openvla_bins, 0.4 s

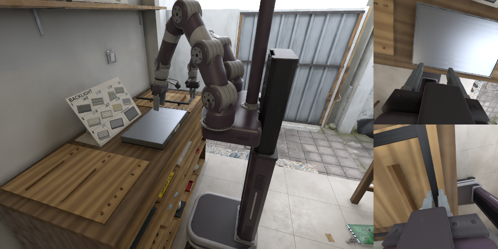R 48 -222 1529, 2 87 50, 95 14 -28, 15. L -148 -101 1045, -14 83 53, 31 -47 82, 60. Base. Camera 637, -1 -87 -50

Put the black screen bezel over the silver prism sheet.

162 121 108 128 116 120 0 128 128 128 128 128 128 163 128 128 128
